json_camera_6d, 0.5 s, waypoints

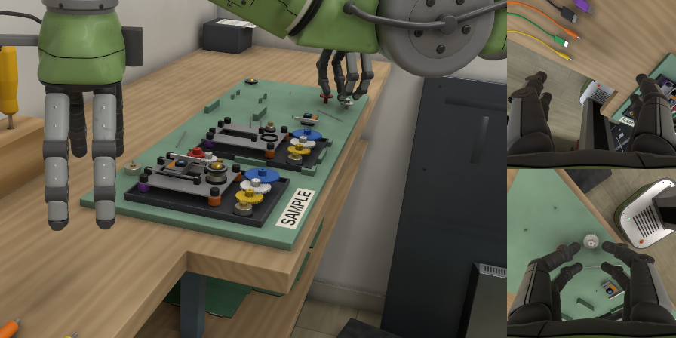R 176 -156 1192, -6 92 40, 50 37 -78, 30, tips 18 -23 147, 18 23 147, -18 23 146, -18 -23 147. L -149 5 546, -6 91 40, -15 -40 90, 126, tips 18 74 147, 18 -74 147, -18 -74 147, -18 74 147. Base. Camera 374, 6 -92 -40
{"right": {"position": [0.176, -0.156, 1.192], "rotation": [0.861, -0.151, 0.486, 0.505, 0.371, -0.780], "gripper": 0.030, "thumb": [0.018, -0.023, 0.147], "index": [0.018, 0.023, 0.147], "middle": [-0.018, 0.023, 0.146], "ring": [-0.018, -0.023, 0.147]}, "left": {"position": [-0.149, 0.005, 0.546], "rotation": [-0.987, 0.009, -0.160, -0.150, -0.404, 0.902], "gripper": 0.126, "thumb": [0.018, 0.074, 0.147], "index": [0.018, -0.074, 0.147], "middle": [-0.018, -0.074, 0.147], "ring": [-0.018, 0.074, 0.147]}, "base": [0.000, 0.000, 0.000]}

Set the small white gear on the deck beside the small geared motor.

{"right": {"position": [0.175, -0.148, 1.196], "rotation": [0.862, -0.154, 0.483, 0.504, 0.375, -0.778], "gripper": 0.031, "thumb": [0.018, -0.023, 0.147], "index": [0.018, 0.023, 0.147], "middle": [-0.018, 0.022, 0.146], "ring": [-0.018, -0.022, 0.147]}, "left": {"position": [-0.149, 0.005, 0.546], "rotation": [-0.987, 0.009, -0.160, -0.150, -0.404, 0.902], "gripper": 0.126, "thumb": [0.018, 0.074, 0.147], "index": [0.018, -0.074, 0.147], "middle": [-0.018, -0.074, 0.147], "ring": [-0.018, 0.074, 0.147]}, "base": [0.000, 0.000, 0.000]}
